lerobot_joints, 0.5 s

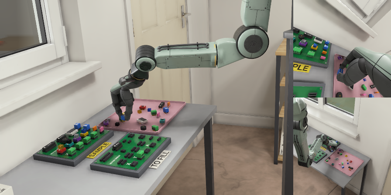R joints -46 0 90 -29 -64 51, 474 301 70, 3 1 -100, 100 3 3, 5, tips 20 38 148, 22 71 150, 8 53 78, -13 50 70. Torso joints 770. Camera -623 1045 576, 75 -58 -32, -64 -77 -9
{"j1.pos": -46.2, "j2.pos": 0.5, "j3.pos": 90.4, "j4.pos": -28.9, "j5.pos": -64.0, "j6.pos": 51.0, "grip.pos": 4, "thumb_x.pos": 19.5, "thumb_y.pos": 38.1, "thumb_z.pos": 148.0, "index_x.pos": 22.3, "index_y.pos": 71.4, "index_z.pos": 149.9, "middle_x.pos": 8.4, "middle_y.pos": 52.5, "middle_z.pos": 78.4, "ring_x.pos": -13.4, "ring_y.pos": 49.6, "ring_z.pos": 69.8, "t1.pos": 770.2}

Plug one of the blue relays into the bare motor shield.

{"j1.pos": -58.7, "j2.pos": 9.2, "j3.pos": 80.3, "j4.pos": -38.7, "j5.pos": -91.4, "j6.pos": 92.5, "grip.pos": 0, "thumb_x.pos": 21.5, "thumb_y.pos": 53.6, "thumb_z.pos": 143.5, "index_x.pos": 24.3, "index_y.pos": 56.3, "index_z.pos": 144.9, "middle_x.pos": 8.3, "middle_y.pos": 53.5, "middle_z.pos": 76.4, "ring_x.pos": -13.5, "ring_y.pos": 52.2, "ring_z.pos": 67.2, "t1.pos": 770.3}
